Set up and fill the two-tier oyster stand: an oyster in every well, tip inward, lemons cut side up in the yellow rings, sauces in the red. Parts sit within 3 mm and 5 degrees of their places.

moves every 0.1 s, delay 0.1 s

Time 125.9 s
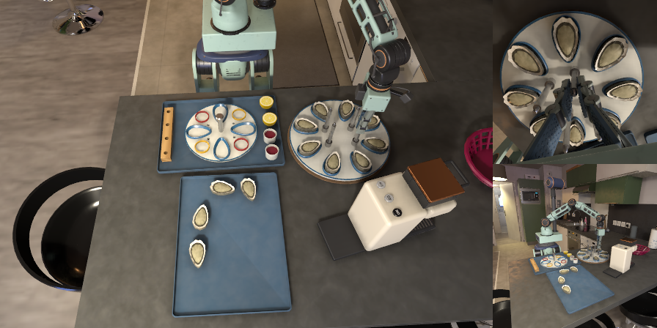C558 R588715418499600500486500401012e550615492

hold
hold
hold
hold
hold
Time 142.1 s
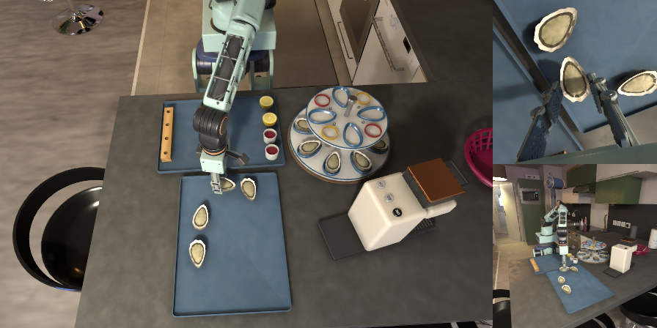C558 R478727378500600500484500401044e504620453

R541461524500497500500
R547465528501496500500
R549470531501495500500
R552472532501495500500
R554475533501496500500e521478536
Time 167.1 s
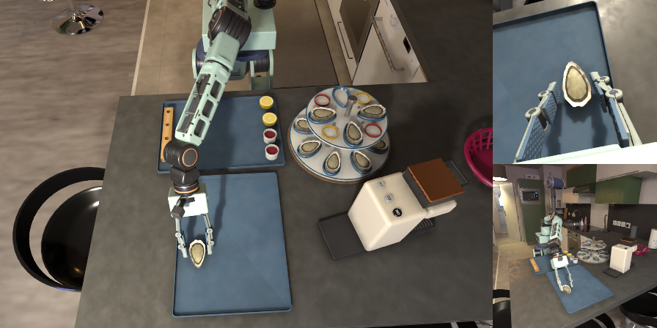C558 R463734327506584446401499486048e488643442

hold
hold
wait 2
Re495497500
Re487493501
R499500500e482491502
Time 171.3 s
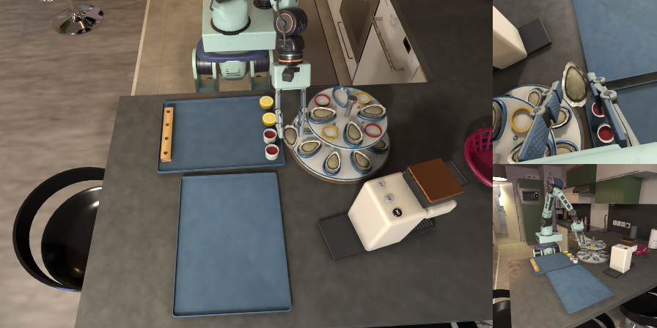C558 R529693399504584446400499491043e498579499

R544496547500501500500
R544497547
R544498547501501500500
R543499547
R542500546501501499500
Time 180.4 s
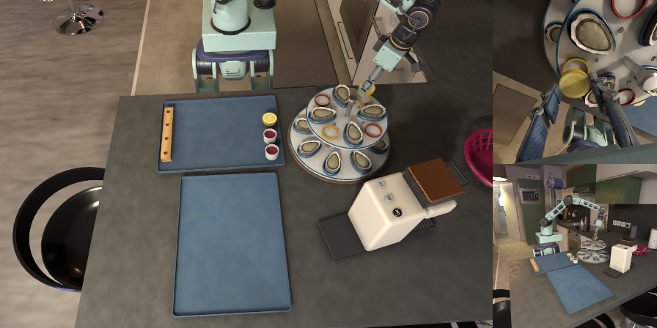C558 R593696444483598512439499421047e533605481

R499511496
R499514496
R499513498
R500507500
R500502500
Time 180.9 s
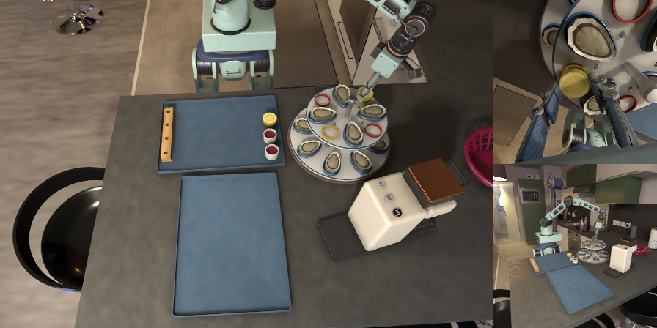C558 R593701443483598512439499421047e534607479

hold
hold
hold
R500500500500500501512
hold
R501500500500500500500
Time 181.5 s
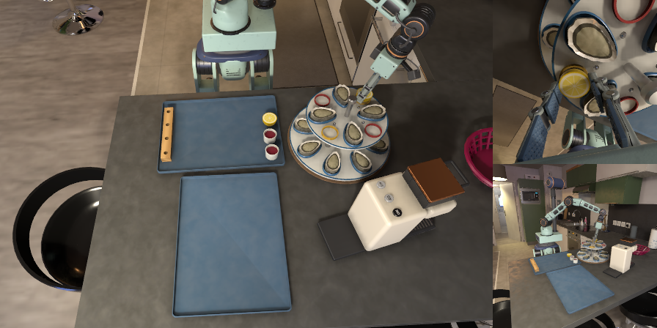C558 R592702443483598512439499421051e534607479

R500500500
hold
hold
hold
R499487500
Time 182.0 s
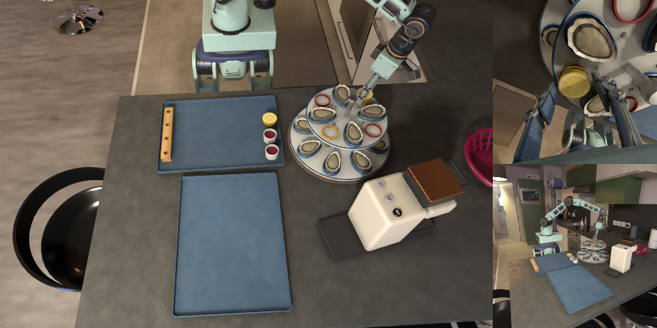C558 R593702443483598512439499421060e534607479

R496474500500500500507
R480467501500502500500
R462471501500504500500
R447485500500506500500
R438502501500506500500
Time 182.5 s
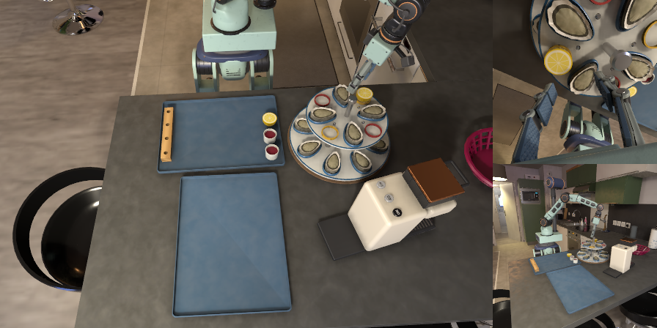C558 R582689443484598512436499423067e526598483

R435515501501506500500
R436520501501507500500
R437525500500507501500
R439528500500507501500
R442530500500506501500
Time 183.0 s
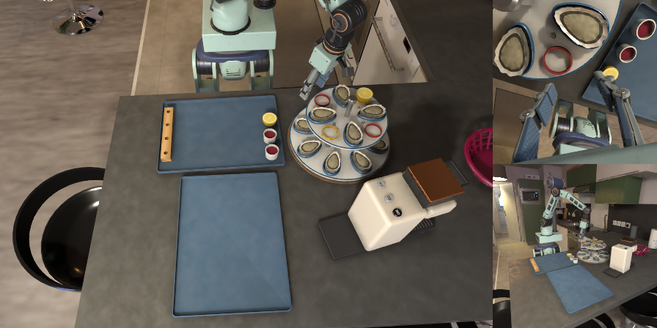C558 R547699443486598514427499432067e508586489

R446532500500505501500
R452534500500505501500
R459534500500505500500
R471530500500503500500
R482523500
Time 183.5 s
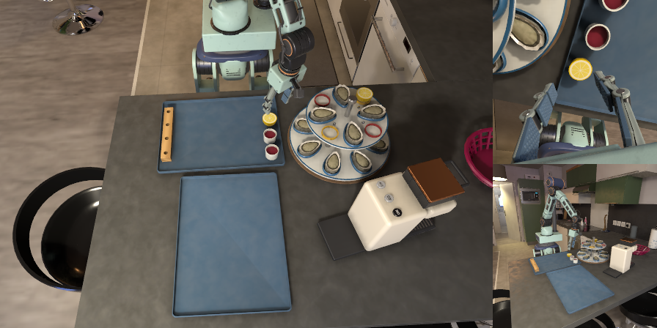C558 R521717444487598516420500439067e500585486

R493513500
R498504500499501501500
hold
R501499500500500500500
hold
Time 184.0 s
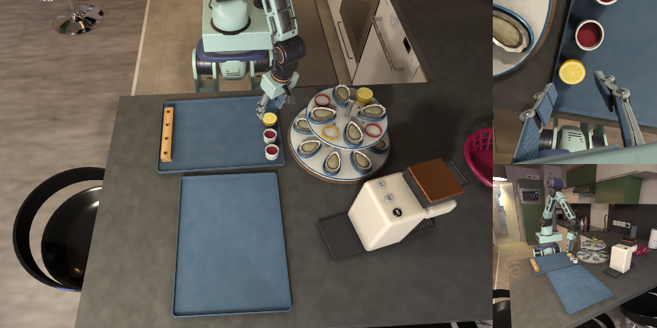C558 R518722444487598516420499440067e499587483

R500500500
R500502500
R500512501
R500522502
R501525502
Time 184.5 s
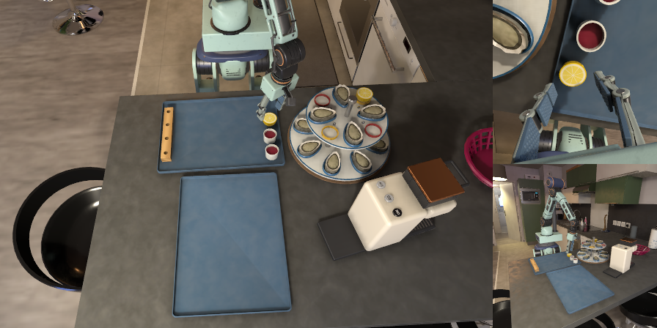C558 R518724444487598516420499440067e500588482

R501522502
R500514501
R500506500
R500502500
hold
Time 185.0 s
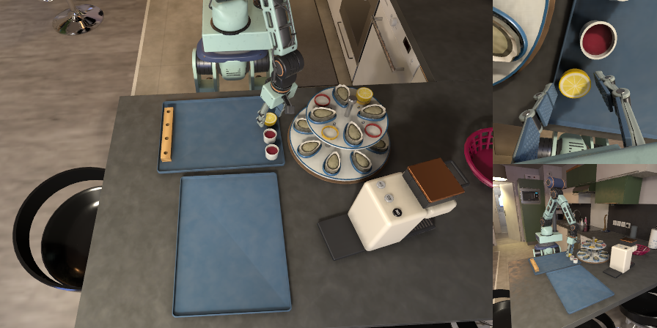C558 R518733445487598516420499440067e502592477

hold
R500500500500500500480
hold
hold
hold
hold
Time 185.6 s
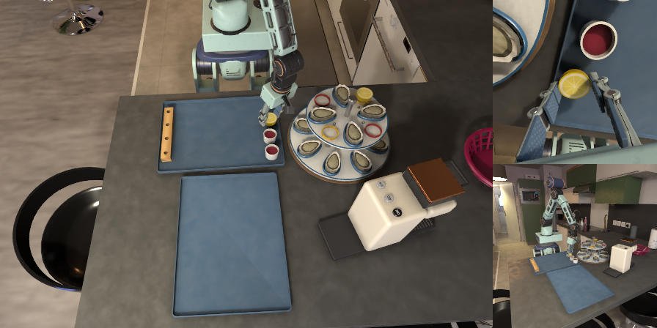C558 R518733445487598516420499440050e502592477

hold
hold
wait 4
R500488500
R501475499
R506462496
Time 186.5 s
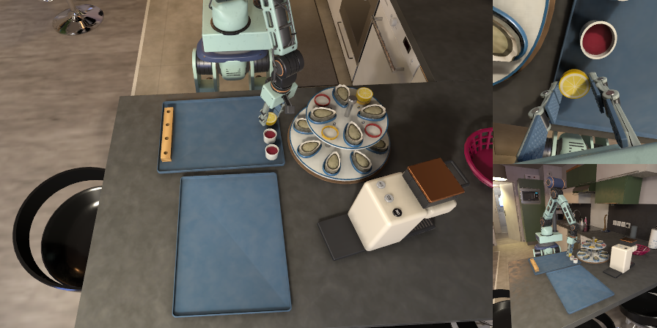C558 R518731445487598516420499440048e502591478

R511455491
R517452486
R523452482501499500500
R528454477
R533457473
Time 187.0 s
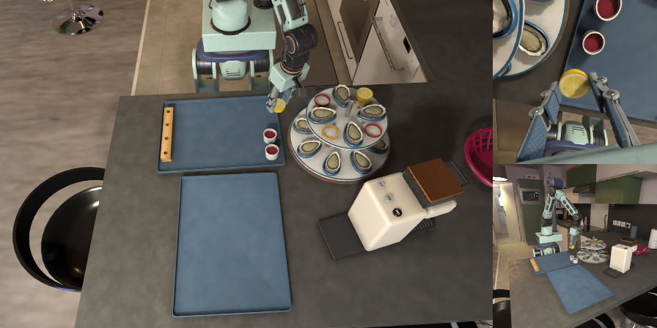C558 R525708439487598516420499440048e500585487

R538463470
R542469466
R545480463
R545491463
R542504466
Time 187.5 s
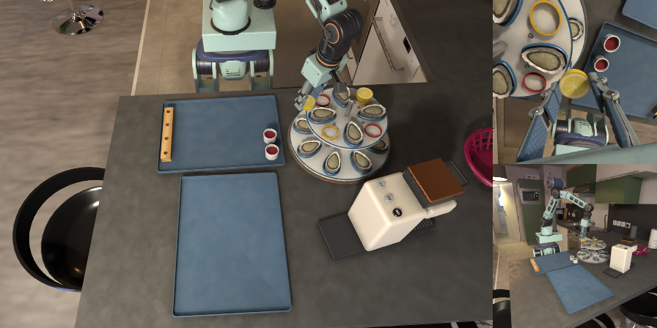C558 R545689422487598517420499440048e508592479

R537515470
R525520480
R514520489
R505512495
hold
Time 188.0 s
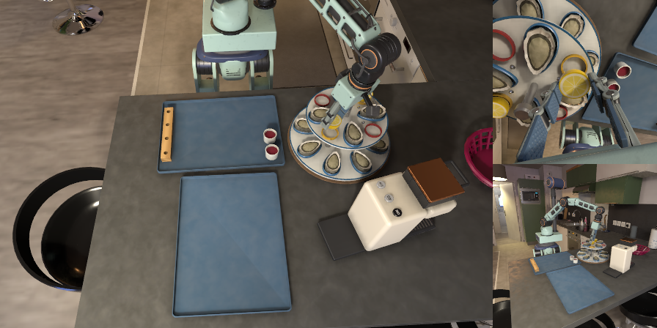C558 R561695409486598517420499440048e520609466

hold
hold
R499505498
R498511497
R499514498
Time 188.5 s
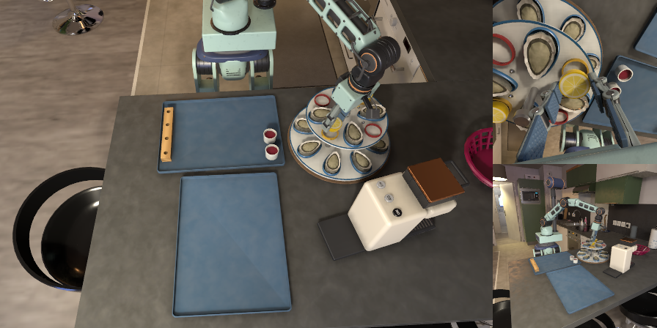C558 R562697408487598516420499440048e520610466

R500513499
R500507500
hold
hold
R500501500500500500512
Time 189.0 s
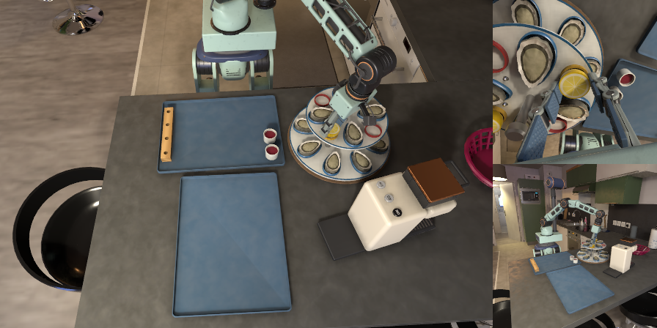C558 R561702408487598516420499440048e520612465

hold
hold
hold
hold
hold
R499486500
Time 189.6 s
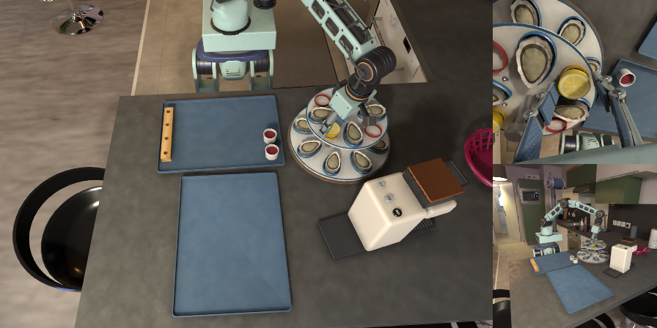C558 R561702408487598516420499440060e520612465

R495474501499503500500
R481469504497512498500
R465476506495522497500
R452495504494528497500
R447519503493530497500
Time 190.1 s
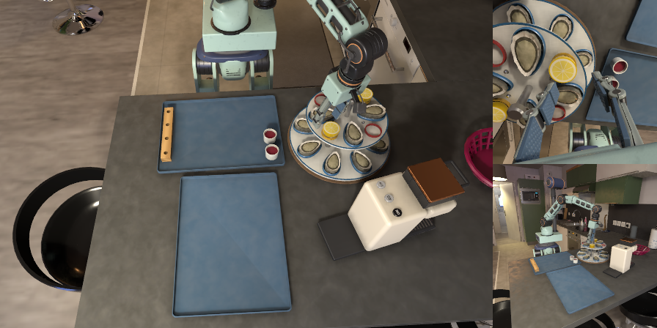C558 R556693409490598515414499450060e513601471

R449538500493528498500
R452545499494524499500
R457548499495521500500
R463546499495517501500
R472537499496512501500
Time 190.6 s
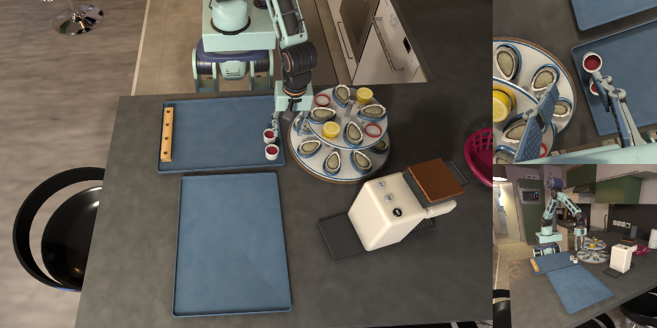C558 R529707410499600504400500498060e502592476

R482524500498507500500
R491512500499504500500
hold
hold
hold
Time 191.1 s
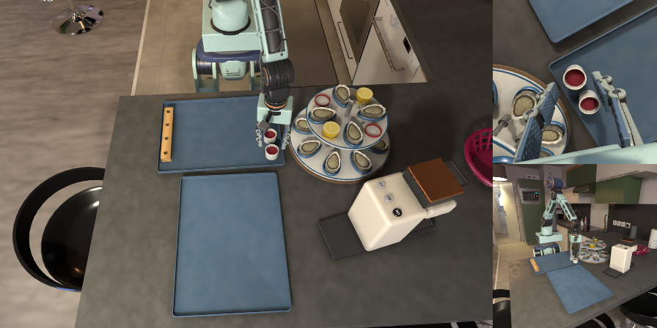C558 R518722409500600500401500515060e500594474

R501511501
R501523501
R501527502
R500522501500499500500
R500513501
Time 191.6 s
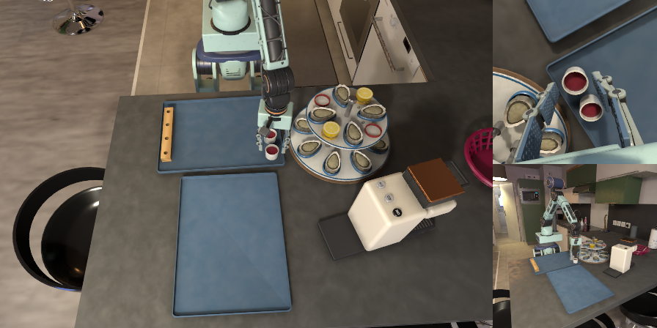C558 R519729410499600500401499515060e502597470

R500506500
hold
hold
R500500500500500500481
hold
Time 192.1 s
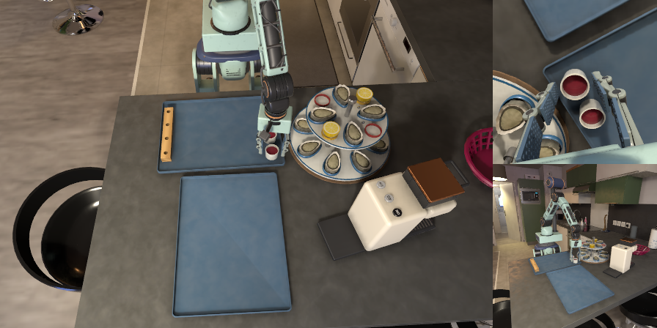C558 R519733410499600500401499514060e502599468

hold
hold
hold
hold
R501488500
R501474501
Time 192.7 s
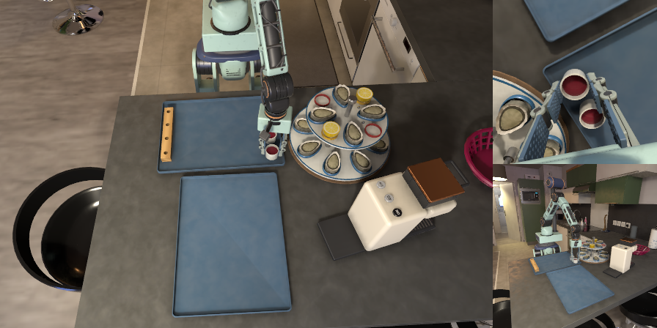C558 R519733410499600500401499514043e502599468

R502460504500501500500
R504453509500503500500
R509451516500505500500
R514455523501507500500
R520464529501510500500
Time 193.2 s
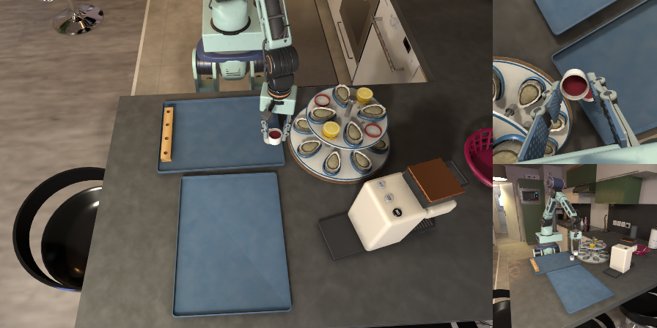C558 R521713414500600499402500518043e500588481

R526471533500512500500
R533479535500513500500
R537484534501514500500
R541487530501515500500
R542489526501514500500
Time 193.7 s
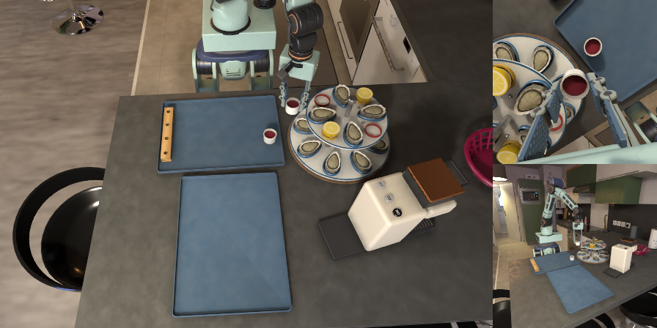C558 R536698431499600499408500539043e502580497

R543492521501513500500
R542496516501513500500
R532503510501510500500
R521509506500506499500
R509507502
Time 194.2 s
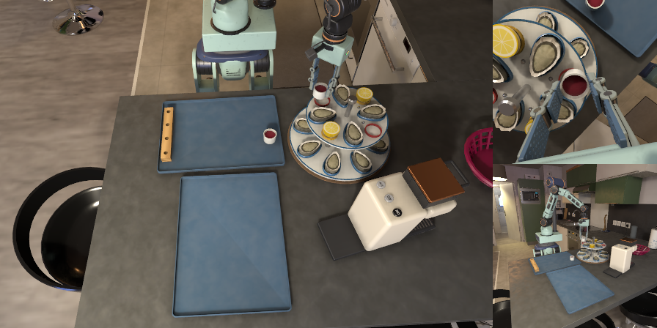C558 R557695441498600500420499560043e509581500

hold
hold
hold
R500500500
R500503500
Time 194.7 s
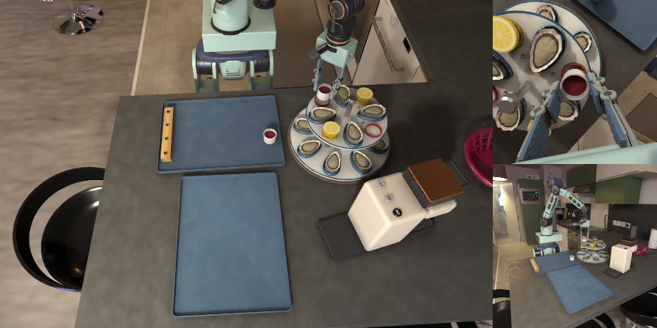C558 R559697442499600500421500561043e511582500

R500508499
R499512499
R499512499
R500509499
R500504499
